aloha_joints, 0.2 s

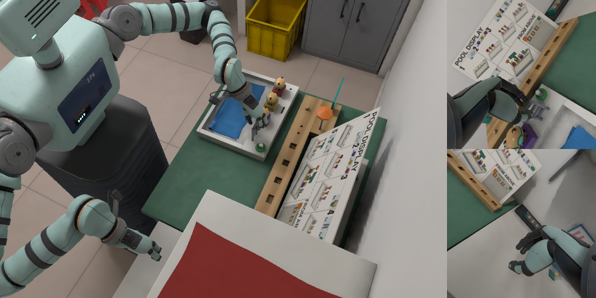R joints 32 73 -22 138 80 -100 92, 424 -263 151, 0 0 -100, 100 0 0, 24, tips 12 21 104, 18 58 105, 4 58 105. L joints 45 63 -39 119 69 -87 72, 503 223 107, 2 4 -100, -98 21 -1, 18, tips 13 -24 105, 18 -54 105, 3 -54 105. Torso joints 234. Base. Camera 755 -372 1056, -27 43 -86, 90 44 -6
[0.788, 1.094, -0.679, 2.083, 1.212, -1.516, 1.258, 0.22, 0.013, -0.024, 0.105, 0.018, -0.054, 0.105, 0.003, -0.054, 0.105, 0.565, 1.277, -0.392, 2.400, 1.391, -1.752, 1.607, 0.30, 0.012, 0.021, 0.104, 0.018, 0.058, 0.105, 0.004, 0.058, 0.105, 0.234, 0.000, 0.000, 0.000]

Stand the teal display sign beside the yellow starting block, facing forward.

[0.840, 1.126, -0.660, 2.095, 1.299, -1.558, 1.271, 0.22, 0.013, -0.023, 0.105, 0.018, -0.054, 0.105, 0.003, -0.055, 0.105, 0.564, 1.277, -0.391, 2.401, 1.391, -1.751, 1.607, 0.31, 0.013, 0.020, 0.104, 0.018, 0.058, 0.105, 0.004, 0.058, 0.106, 0.234, 0.000, 0.000, 0.000]
